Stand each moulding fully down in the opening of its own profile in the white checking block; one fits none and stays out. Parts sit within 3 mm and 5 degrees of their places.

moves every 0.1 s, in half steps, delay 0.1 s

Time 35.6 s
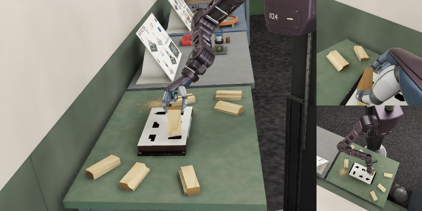C526 R497642527487589456401490507026t512514604i513567605m505538553r492536547l481535543e535594611

R497514503502510501500
hold
hold
R501502498
hold
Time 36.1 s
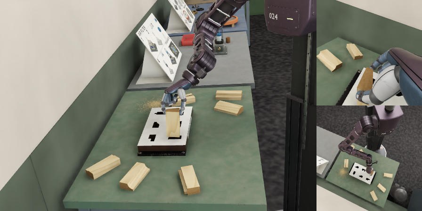C526 R496644528484589457402489514026t512514604i513567605m505538553r492536547l481535543e537597609

hold
R502502499501504498500
R502506499502506499500
R502510499502506499500
R501510496t503518496i502481496
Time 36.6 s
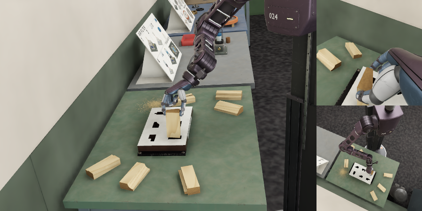C526 R496645528484589458402490517026t512514604i513567605m505538553r492536547l481535543e538598608

R504506493
R507502489
R507500489498500499500
R503500497492500498500
R498502506489500495500
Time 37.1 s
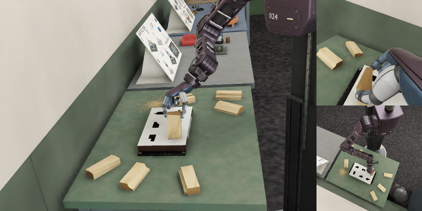C526 R497647526484589458402490517026t513513604i513566605m505538553r492536547l481535543e538600607

R497504512485498494500
R499504512485498494500
R497504512487500494500e497478520
R497506510491500496500
R497508510491500496500
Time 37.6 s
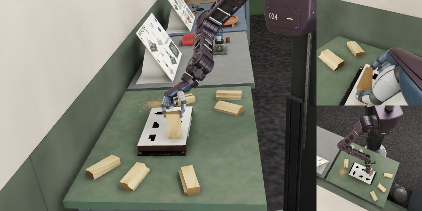C526 R496648529488585448402496518026t512513604i513566605m505538553r492536547l481535543e539596611

R498508508492500498500
R498508508494500498500
R498508506
R499510504
R500512500
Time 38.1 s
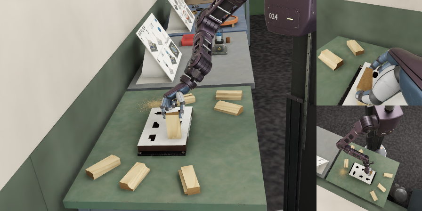C526 R495650531489582444402499517026t513513604i513566605m505538553r492536547l481535543e539594614

R501512498
R501512498
R500510500
hold
R502502499
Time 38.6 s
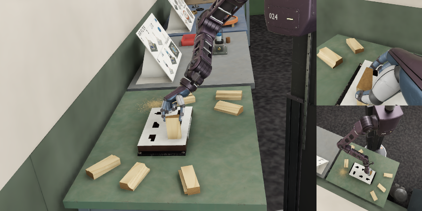C526 R495653531489582444402499517026t513513604i513566605m505538553r492536547l481535543e540595613

hold
R501502498
hold
Rt501510499i501491499
R501500498t499500500i500501500
R501498498t500498500i500502500
Rt500496500i500504500
R501492498t500490500i500508500m500499502r500500501l500500501
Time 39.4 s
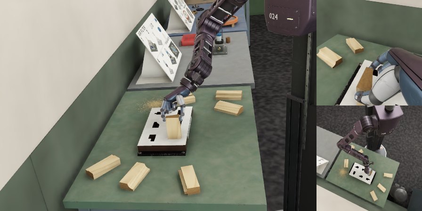C526 R495652531489582444402499518030t513511604i513568605m505538553r492536547l481535543e541595613

R501480498t500492500m500499505r500499504l501498503
R501468502502502501500m500499506r500499503l500499503
R501460511502506499500m500500506r500498503l501498503
R502466540509518496500m500500504r500498503l501498503e490464522
R501484581518534494500l501499502e496456530
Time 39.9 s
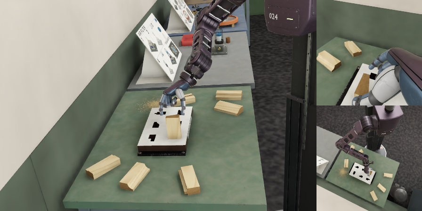C526 R495646533488583445402499520041t513503604i513576605m505537560r492534552l482533547e539592615

R503502615523546492500m500500501r500500502e502454532
R504516625525550490500t499501500m500500501l500500501e504458530
R502524627526552486500r500500501l500500501
R500528624525552484500r500500501
R500532626523552483500
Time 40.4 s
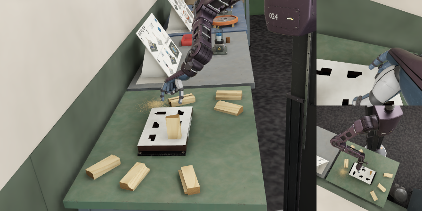C526 R495648562479593469417500556041t512503604i513576605m505537562r492533554l482532549e539582622

R500536626522552481500r500501501l500501501
R498538626518552480500
R498540626516552477500
R498544626516550477500
R498546624515550475500e494496498
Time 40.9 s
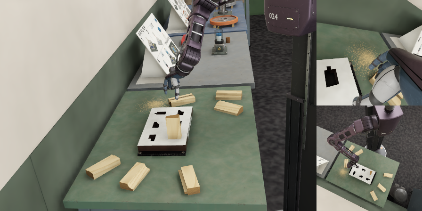C526 R495658595487599492449501586041t512503604i513576605m505537562r492534555l482533550e539575625

R499544605510544478500
R498536572506530485500
R500526537504516493500
R500512515503506497500
R501504502
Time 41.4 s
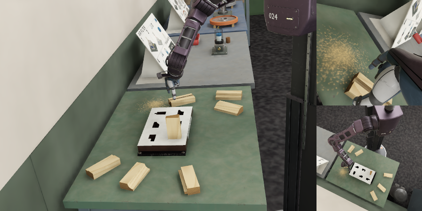C526 R495667614500600499474500597041t512503604i513576605m505537562r492534555l482533550e539577624

hold
hold
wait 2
R501508498t500501500i499499500
R501518498
R501532498
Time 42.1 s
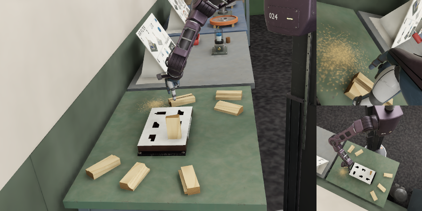C526 R495669615500600500474500597040t512504604i513576605m505537562r492534555l482533550e539578624

R501538498t500503500i500496500
R501534496t500505500i500494500m500500499r500500499l500500499
R501524496t500503500i500497500m500499500r499500500l500499500
R501512498t500504500i500495500m500500499l500500499
Rt500499500i500501500m500500501r500500501l500500501
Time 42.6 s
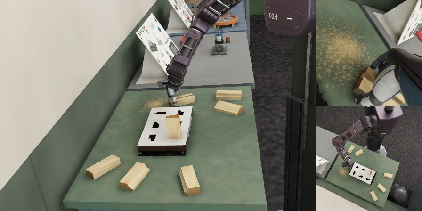C526 R495676614500600500474500597033t512508604i512571605m505536562r491534555l482533550e541586621

Rt500499500
Rt500505500i500495500
Rt500505500i500495500
Rt500505500i500495500l500500499
Rt500501500i500498500
Rt500506500i501494500m500500498r500500498l500500498
Rm500500497l501500498
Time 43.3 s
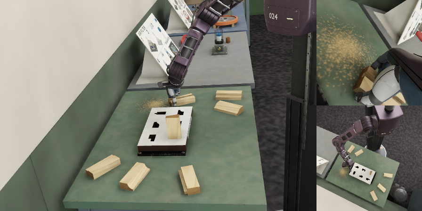C526 R495677615500600500474500597028t512511604i512567605m505537563r492534556l482533550e541586620

Rt501507499i501493499r500500497l501500498
Rm500500497l501500498e515514500
Rr500500498l500500498e533530499
Rm500500497r500500498e547542494
R501498498e551546489
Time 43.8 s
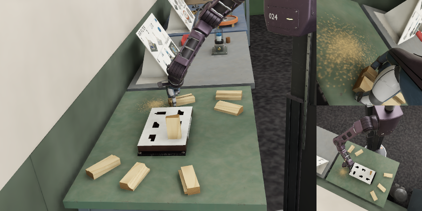C526 R495677615500600500474500597027t513511604i513566605m505537558r492534552l482533547e544589620

Re550548482
Rt500507500m500500499r500501498l500501499e550550476
Re549552470
Re547552463
Re545552456
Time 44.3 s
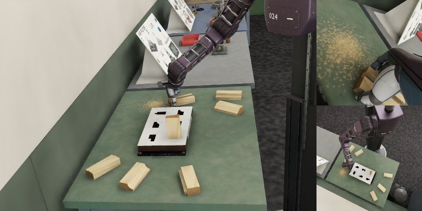C526 R495676615501600500474501597027t513511605i513566605m505537556r492535550l482534545e556600616

Re538550450
Re535548445
R502494499501500502500e532540450
R503474497498500506500e535534455
R510452501497500510500e550542435
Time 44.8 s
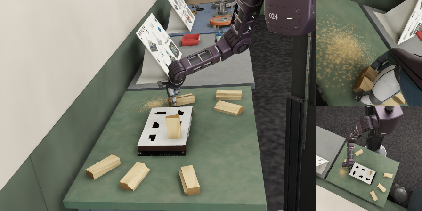C526 R495676615500600499474501597027t513511605i513566605m505537556r492535550l482534545e566612604

R526432505496500514500e565544418
R545424510498500516500e574534424
R560426514499500518500e581510461
R572438519497502518500
R581454523495500517500e601472516
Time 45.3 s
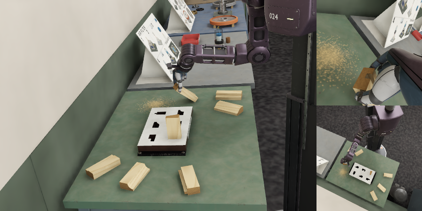C526 R504659617488599496474500597027t513511605i513566605m505537556r492535550l482534545e582620589

R583468522495500517500e604464515
R574484517496500515500e593464510
R555494510497500512500e568468508
R528500503e537478508
R508500500
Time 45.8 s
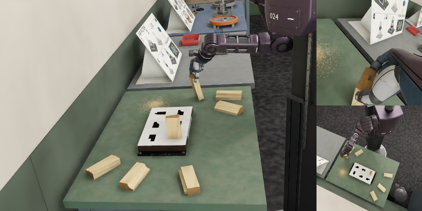C526 R521654622475597493474500597027t512512605i513565605m505537556r492535550l482534545e605613591

hold
hold
hold
hold
hold
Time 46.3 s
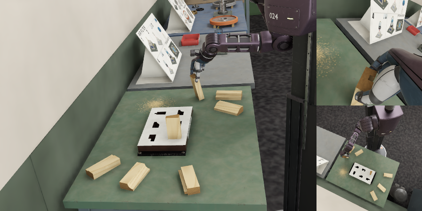C526 R522654622475597493474500597027t512512605i513566605m505537556r492535550l482534545e607611592

R497500495
hold
hold
hold
R496484484502484501500t501508499i500492500e511476536
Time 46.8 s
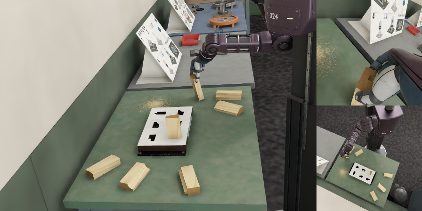C526 R521654622475597493474501597027t512512605i513566605m505537556r492535550l482534545e606611592

R490470466502462501500t502514498i501486498e521454561
R485464446502438501500t502519497i502481497m500501498r500501499l500501499e524438575
R481466433499420502500r500501498l500501498e517434575
R477466424501410502500t501520496i502481496e505432576
R475468421501408502500m500500498e491444566
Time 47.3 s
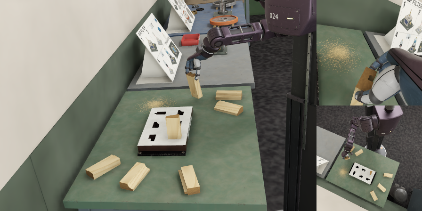C526 R518647611480597484435499576027t513512605i513565605m505538554r492536548l482535544e610601605

R475470421499408502500e479458555
R475472423499408504500e466468549
R473476423499408504500e452474549
R473482423499408504500e436482545
R473490421497408503500e424494538
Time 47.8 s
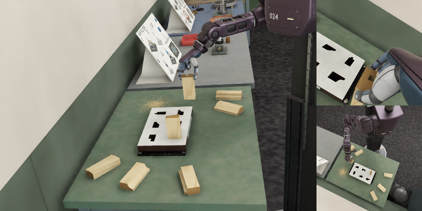C526 R513641592495597474400497508026t513512605i512565605m505537553r492536548l482535543e604591618

R473494421497408503500e413508525
R471498420497408503500e396502526
R472498418497408503500e377490527
R472502418495408503500e364486520
R473502421495410503500e355484507
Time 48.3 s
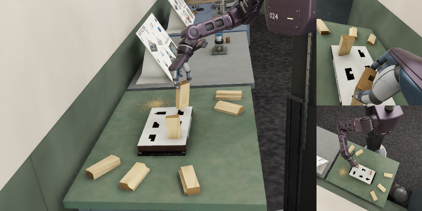C526 R507640573513596476424494435026t513512605i512565605m505537553r492536548l482535543e581591626

R476502427496418501500e366488491
R480502437498430501500e384496478
R484506450498444501500
R489510462498458501500t500519496r499501499
R494512478500474500500
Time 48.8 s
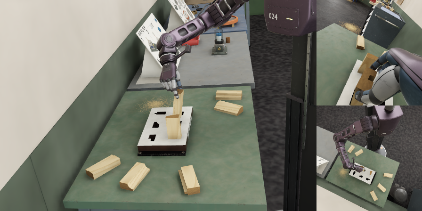C526 R503642558525596485475491404026t513512605i512565605m505537553r492536548l482535543e551589623

R497512487500486500500
hold
hold
hold
hold
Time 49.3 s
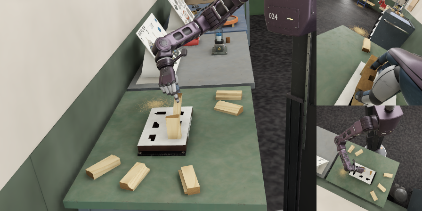C526 R502644556526596487484491402026t512512604i512565605m505537553r491537547l482535543e546591619

hold
R500500500
hold
hold
hold
R502502499498500499500
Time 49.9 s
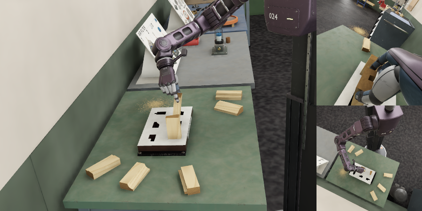C526 R502644556526596487484491402026t512512604i512565605m505537553r491537547l482535543e546591620

R505506497496498499500
R505508497496498499500
R504508499
R504508501
R508504502
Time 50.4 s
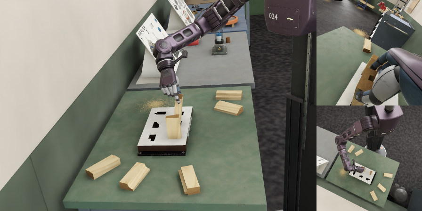C526 R503646556527595485485489402026t512512604i512565605m505537553r491537547l482535543e547592619

R510502503
R506500502501500496500
R497502497504500491500
R489504493506498485500
R485504494506498485500e462494486
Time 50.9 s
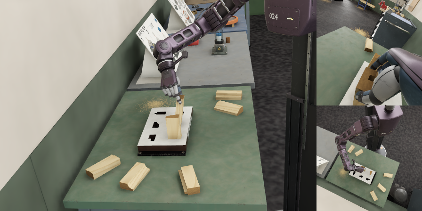C526 R503647557531594486484491402026t512512604i512565605m505537553r491537547l482535543e547593619

R487504494506500487500e468492489
R489504495505500489500e474494489
R491506494504500491500e479500486
R491506494504500493500e479500486
R491506494503500495500e484500490
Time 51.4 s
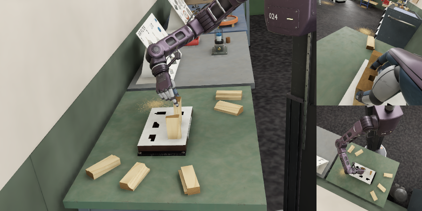C526 R501648556541591490484496401026t512512604i512565605m505537553r491537547l482535543e539592615

R493508496e486500490
R495508497501500498500e489500493
R499510498e493498496
R501512498e495498497
R501512498
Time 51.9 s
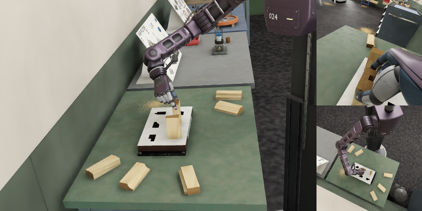C526 R499651555543590491484498401026t512512604i512565605m505537553r491537547l482535543e536592613

R501512498
R501508498
R501504498
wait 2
Rt500510499i501490499
R502500499t499500500i500499500
R502498499t500498500i500502500
R502496499t500496500i500504500
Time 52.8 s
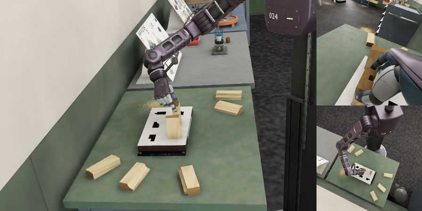C526 R499652555543590491484498401028t512512604i512566605m505537553r491537547l482535543e536592612

R501486498t500491500i500509500m500499502r500500501l500500501
R502474499t500498500i500502500m500499504r500500502l500499503
R509464506499500502500t500495500i500505500m500500505r500498505
R523462516501502504500i501503500m500500505r500499503l501498504
R546476537502504509500m500500505r500498504l501499503e527436561
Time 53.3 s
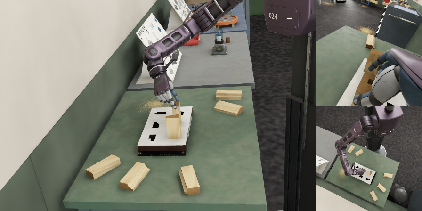C526 R499648556542590491484498401037t512505605i512573606m505537556r491536550l481534546e536590615

R569492553503504511500t501499500m500500504l501499503e544424569
R586506564503504513500r500499503e576448564
R597514573502504515500e616480553
R604524583504506518500m500500501e644496542
R608528591508506519500r500500501e669512524
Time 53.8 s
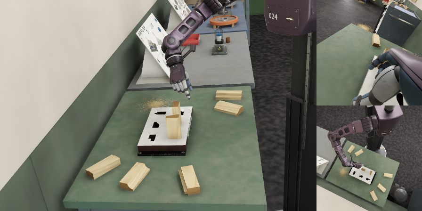C526 R515646569532594491481497402041t513503605i513576606m505537562r491534555l482532550e551577630

R610532591508506519500e690532494
R610536591508506519500e697546461
R611542587508506517500e683546435
R610546585508506517500e648526434
R610548583506506516500e616502444
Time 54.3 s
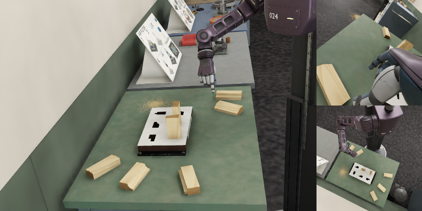C526 R541654592515599495476498403041t513503605i513576606m505537562r491534555l482532550e596584626

R608550584508506517500e594492448
R600548576509506515500e572502449
R576544555506504510500
R546534531502502507500
R518522511
